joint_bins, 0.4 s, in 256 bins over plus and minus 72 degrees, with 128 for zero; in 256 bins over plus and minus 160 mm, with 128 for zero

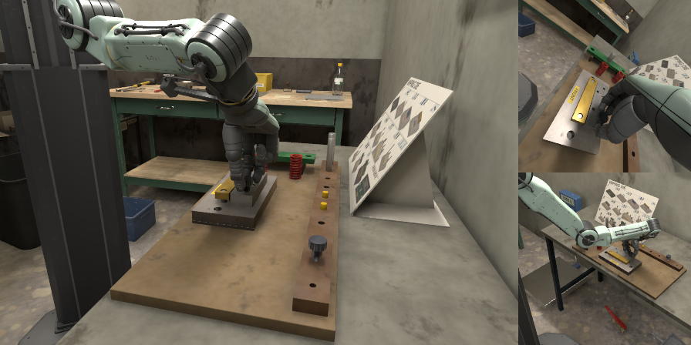R joints -27 30 59 36 -98 -103, 497 339 98, 0 1 -100, -68 74 0, 31, tips 20 31 148, 31 81 150, 8 81 149, -13 49 80. Torso joints 839. Base. Camera 1065 107 321, -86 39 -33, 41 91 2

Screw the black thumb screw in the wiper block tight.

122 146 95 115 118 85 49 128 131 128 128 125 128 128 125 128 128 128 128 128 128 128 128
